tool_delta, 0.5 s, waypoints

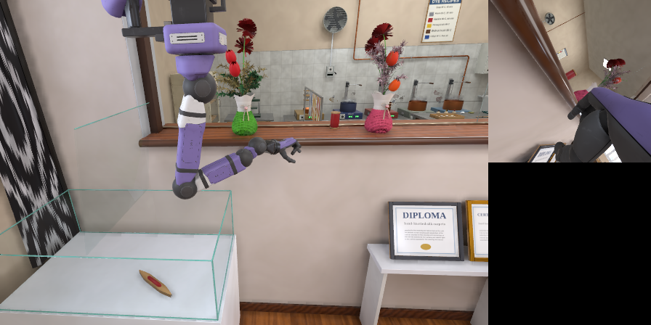R 227 411 1148, 65 74 17, 51 -60 62, 24, tips 15 18 122, 15 77 123, 7 36 87, -9 31 78, -18 33 70. Base. Camera 1568, -1 36 93, 100 3 0

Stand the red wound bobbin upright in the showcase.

R435661500497535559499t500500500i500501500m500500500r500500499l500500500 B500500500
